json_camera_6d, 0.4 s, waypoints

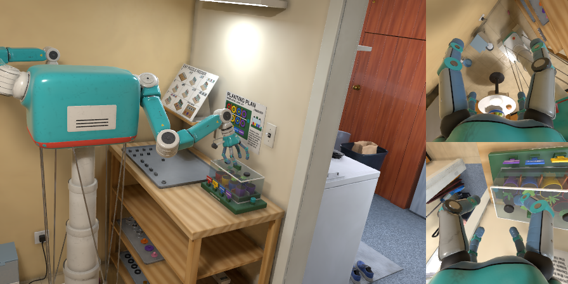R 114 80 1769, 33 92 23, 28 -33 90, 76, tips 0 -45 123, 45 0 123, 0 45 123, -44 0 123. L -810 -225 1927, -12 94 32, 84 -8 54, 126, tips 0 73 123, 73 0 123, 0 -73 123, -73 0 123. Base. Camera 872, 12 -94 -32
{"right": {"position": [0.114, 0.080, 1.769], "rotation": [-0.903, 0.236, 0.360, 0.275, -0.326, 0.904], "gripper": 0.076, "thumb": [0.000, -0.045, 0.123], "index": [0.045, 0.000, 0.123], "middle": [0.000, 0.045, 0.123], "ring": [-0.044, 0.000, 0.123]}, "left": {"position": [-0.810, -0.225, 1.927], "rotation": [-0.528, -0.333, 0.781, 0.841, -0.078, 0.536], "gripper": 0.126, "thumb": [0.000, 0.073, 0.123], "index": [0.073, 0.000, 0.123], "middle": [0.000, -0.073, 0.123], "ring": [-0.073, 0.000, 0.123]}, "base": [0.000, 0.000, 0.000]}

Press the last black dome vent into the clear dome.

{"done": true}
